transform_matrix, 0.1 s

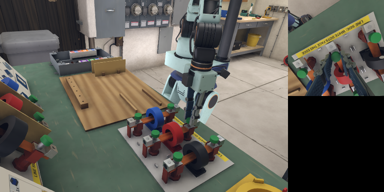R 349 357 102, 0 0 -100, 25 97 0, 25. Base. Camera 816 727 491, -50 -72 -48, -83 55 5
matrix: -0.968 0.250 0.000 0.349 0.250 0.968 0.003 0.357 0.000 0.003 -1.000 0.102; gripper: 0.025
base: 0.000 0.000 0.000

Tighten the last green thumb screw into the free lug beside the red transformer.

matrix: -0.732 0.681 0.001 0.349 0.681 0.732 0.002 0.357 0.000 0.003 -1.000 0.102; gripper: 0.000
